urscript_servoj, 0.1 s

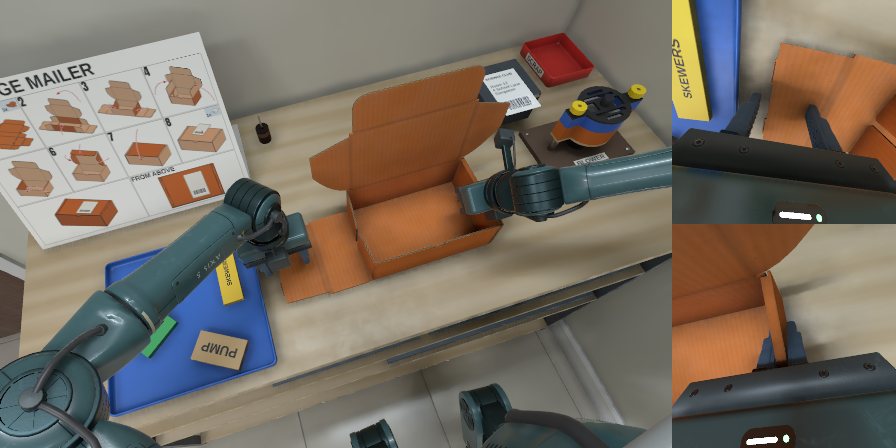R joints 108 39 -122 113 -121 58 -93, 519 -155 28, 54 2 -84, 1 -100 -1, 9. L joints 108 41 -121 94 -74 68 -133, 491 211 19, -1 -6 -100, 1 -100 6, 60. Torso joints 300. Base. Camera 196 174 678, 46 -10 -88, -29 -96 -5
servoj([1.8775, 0.6770, -2.1207, 1.9804, -2.1146, 1.0200, -1.6288]) # right
rq_move(233) # right
servoj([1.8902, 0.7099, -2.1169, 1.6401, -1.2880, 1.1943, -2.3275]) # left
rq_move(117) # left
set_torso([0.300])
set_base([0.000, 0.000, 0.0000])

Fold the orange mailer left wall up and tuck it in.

servoj([1.8549, 0.6805, -2.1361, 1.9794, -2.1713, 1.0080, -1.6051]) # right
rq_move(236) # right
servoj([1.8769, 0.6944, -2.1152, 1.6300, -1.2905, 1.1870, -2.3206]) # left
set_base([0.000, 0.000, -0.0003])
